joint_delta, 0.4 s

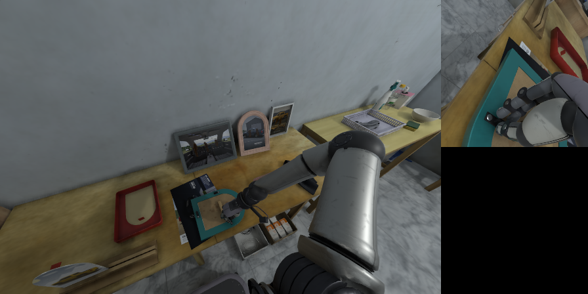R joints 126 52 6 124 -5 -11 -113, 333 -158 35, 0 0 -100, 18 98 0, 2, tips 10 31 105, 21 44 105, 5 48 104, -8 36 47. Torso joints 746. Base. Head -22 44. Camera 128 -32 683, 67 -27 -69, -37 -93 0

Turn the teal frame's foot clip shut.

R479387585453584471523512t501494500i500508500m500504501r500500505 T499 B500500500 E501500
